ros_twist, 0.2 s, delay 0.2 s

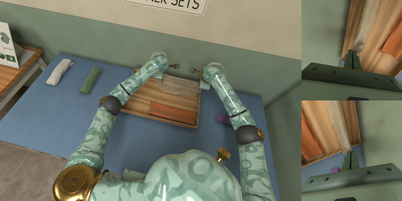R 710 -118 210, 48 0 -88, 88 0 48, 2. L 712 122 216, 50 -1 -87, -87 0 -50, 2. Base. Camera 103 70 874, 53 8 -85, 23 -97 5

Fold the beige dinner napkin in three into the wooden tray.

right_twist: {linear: {x: 0.031, y: 0.001, z: -0.046}, angular: {x: 0.01, y: -0.19, z: 0.00}}
right_gripper: {position: 0.004}
left_twist: {linear: {x: 0.037, y: 0.001, z: -0.043}, angular: {x: -0.01, y: -0.12, z: 0.05}}
left_gripper: {position: 0.001}
cmd_vel: {linear: {x: 0.000, y: 0.000}, angular: {z: 0.00}}
